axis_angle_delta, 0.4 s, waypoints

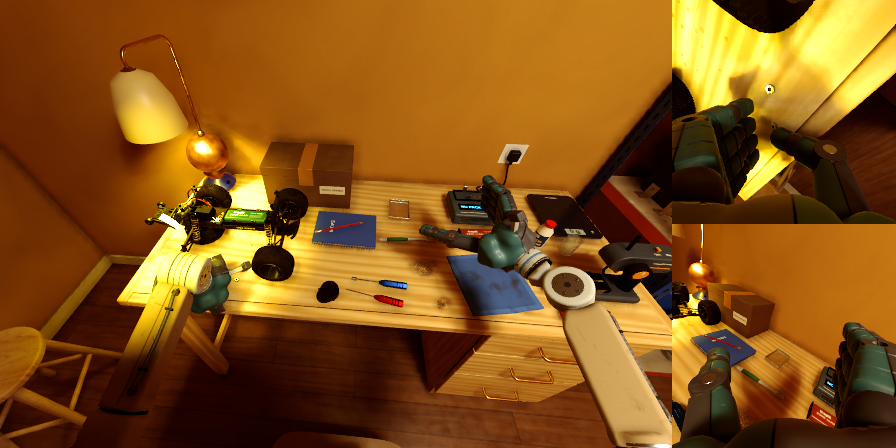R 627 -262 222, 87 48 -13, 49 -82 27, 156, tips 0 -96 181, 43 93 184, 14 93 184, -14 93 184, -43 93 184. L 467 377 12, 33 22 -92, -76 -52 -40, 21, tips 0 -5 170, 43 -52 184, 14 -52 184, -14 -52 184, -43 -52 184. Camera 101 6 695, 70 6 -71, 8 -100 0

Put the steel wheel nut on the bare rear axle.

right position: 0.0 0.0 0.0; rotation: -0.26 -0.97 -0.02 0.1
left position: 0.1 0.0 0.0; rotation: -0.12 -0.94 -0.33 0.1; gripper: 1.2; thumb: 0.0 0.1 0.0; index: 0.0 1.0 0.0; middle: 0.0 1.0 0.0; ring: 0.0 1.0 0.0; little: 0.0 1.0 0.0
